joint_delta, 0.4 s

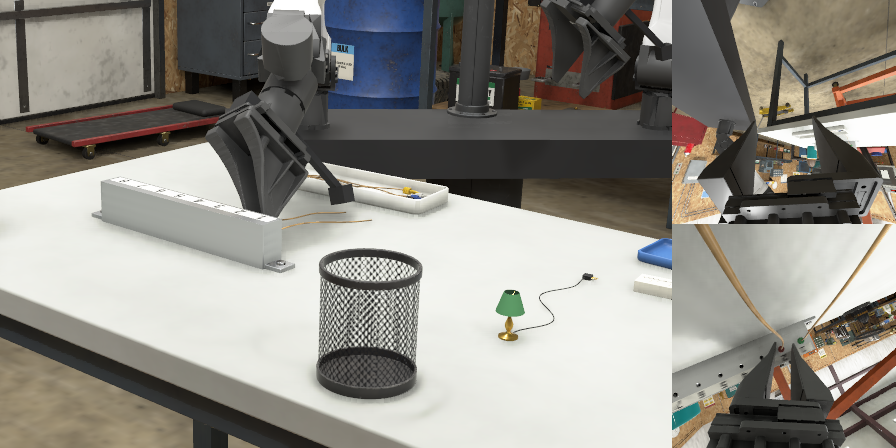R joints -9 48 77 -4 105 42, 695 -416 32, 78 -39 -50, 62 63 47, 21. L joints 37 -8 118 43 61 -31, 270 68 109, 4 -62 -78, 97 21 -13, 75. Camera 1857 -494 389, -95 13 -30, 13 99 3

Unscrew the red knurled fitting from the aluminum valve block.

R462492635273383653499
